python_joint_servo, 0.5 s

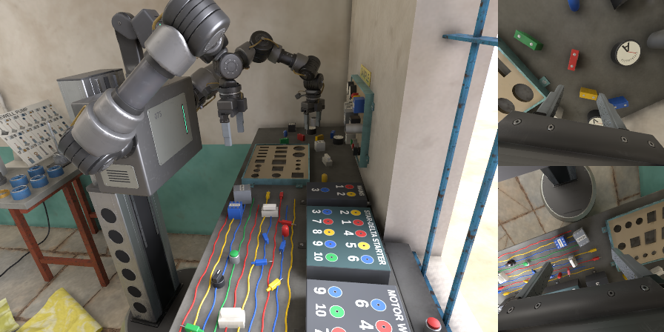R joints 131 -6 -87 114 -69 35 -142, 312 57 242, 0 0 -100, 0 100 0, 110. L joints -50 130 11 74 -51 36 68, 495 637 83, -1 -1 -100, 65 76 -1, 62. Torso joints 636. Base. Camera 630 -775 555, -29 85 -43, 96 28 -8
right.servo_j([2.281, -0.113, -1.525, 1.988, -1.199, 0.614, -2.475])
right.gripper.move(0.110)
left.servo_j([-0.871, 2.266, 0.186, 1.286, -0.893, 0.630, 1.183])
left.gripper.move(0.062)
torso.move(0.636)
base.move(0.000, 0.000, 0.000)

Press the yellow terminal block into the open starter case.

right.servo_j([2.280, -0.113, -1.527, 1.985, -1.199, 0.615, -2.478])
left.servo_j([-1.056, 2.322, 0.241, 1.121, -0.805, 0.688, 1.205])
